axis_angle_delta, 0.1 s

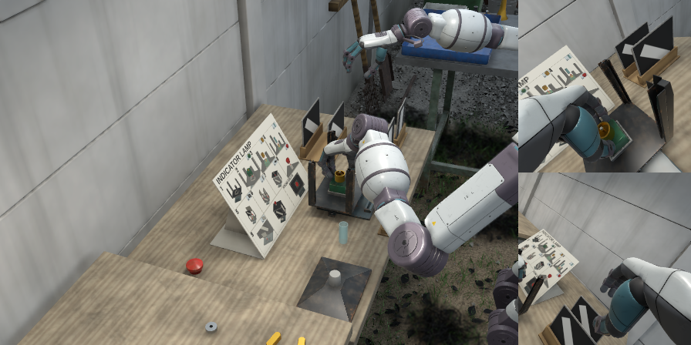R 693 -354 1097, 39 18 -90, 82 38 43, 53, tips 22 22 153, 33 94 155, 9 95 154. L 653 -28 873, -2 -2 -100, -98 21 2, 39, tips 22 -28 153, 34 -87 155, 9 -88 154. Base. Camera 170 1526 2029, 37 -73 -57, -91 -41 -6

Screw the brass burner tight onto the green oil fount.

right position: 0.0 0.0 0.0; gripper: 5.3; thumb: 0.0 0.0 0.0; index: 0.0 0.0 0.0; middle: 0.0 0.0 0.0
left position: 0.0 -0.1 0.2; rotation: 0.04 -0.03 1.00 18.7; gripper: 3.0; thumb: 0.0 -0.4 0.0; index: 0.0 0.4 0.0; middle: 0.0 0.5 0.0
base: 0.0 0.0 0.0
